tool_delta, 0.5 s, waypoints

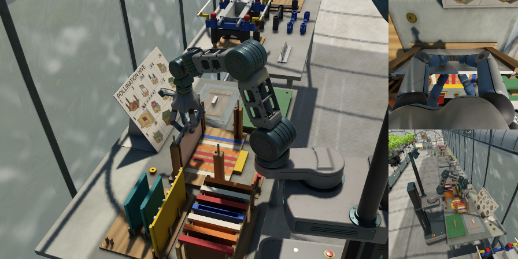R -89 926 1183, 0 100 0, 90 0 43, 42, tips 0 -30 157, 30 0 157, 0 30 157, -30 0 157. Base. Camera 1061, -4 62 78, 100 7 0

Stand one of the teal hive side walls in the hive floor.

R486481434500501489498t500501500i500500500m500500501r501500500 B500500500
